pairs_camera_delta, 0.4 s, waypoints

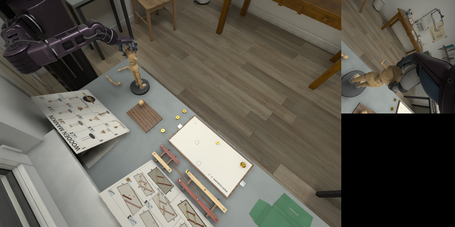R -200 -300 834, 23 57 79, 69 -67 29, 37, tips 13 12 104, 20 62 106, 5 62 105, -8 36 47, -18 35 43. Base. Camera 1606, -2 -46 -89

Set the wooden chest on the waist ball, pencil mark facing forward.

position x=+0 y=+4 z=+7 rotation rx=-0.1 ry=-0.2 rz=+0.2 grip=-14 thumb thumb_x=+0 thumb_y=+16 thumb_z=-2 index index_x=-1 index_y=-8 index_z=-2 middle middle_x=+0 middle_y=-7 middle_z=-2 ring ring_x=+0 ring_y=-1 ring_z=+0 little little_x=+1 little_y=-1 little_z=+1 | base forward=+1 left=-1 turn_left=+0.1
